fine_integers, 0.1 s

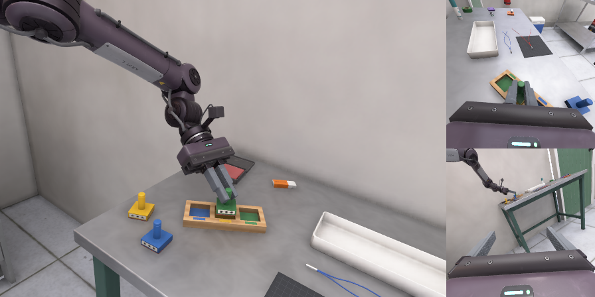R 340 -68 796, 28 96 -7, 92 -29 -27, 110. L 527 633 862, 81 -17 -56, -21 -98 0, 13. Camera 774 227 1176, -51 76 -41, 79 60 12
33972,-6756,79605,-15662,-8605,-11828,11000,52684,63312,86204,26717,-2855,14293,1298

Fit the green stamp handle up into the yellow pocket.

33979,-6732,79603,-15649,-8604,-11840,11000,52645,63267,86161,26716,-2854,14296,0
